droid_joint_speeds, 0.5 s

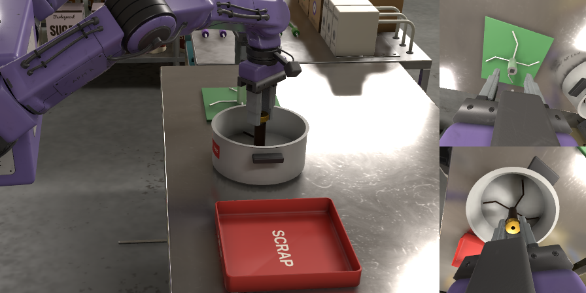R joints 124 -4 44 63 120 86 71, 571 3 1005, 0 0 -100, 80 60 0, 30. L joints 124 38 46 74 -30 -94 51, 597 300 1001, 0 0 -100, 0 -100 0, 54. Torso joints 729. Base. Camera 258 -1228 1616, 16 86 -48, 98 -17 2

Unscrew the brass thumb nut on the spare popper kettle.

[-0.10, 0.08, 0.18, -0.02, -0.25, 0.10, -2.05, 0.99, -0.01, 0.00, 0.00, -0.01, 0.00, 0.00, 0.00, 0.43, 0.001, 0.000, 0.000, 0.000]
